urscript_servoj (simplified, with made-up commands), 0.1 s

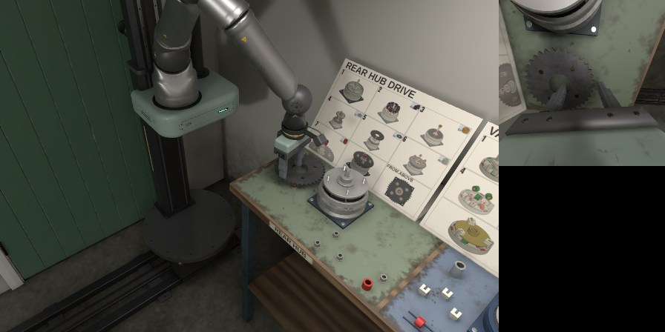R joints 17 40 36 114 -38 38 34, 501 96 849, 1 0 -100, 16 -99 0, 62. Torso joints 510. Base. Camera 1063 -514 1559, -59 48 -65, 62 78 1
servoj([0.2977, 0.6915, 0.6320, 1.9830, -0.6553, 0.6657, 0.5897])
rq_move(112)
set_torso([0.510])
set_base([0.000, 0.000, 0.0000])

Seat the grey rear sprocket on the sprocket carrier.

servoj([0.2951, 0.7051, 0.6274, 1.9765, -0.6551, 0.6712, 0.5862])
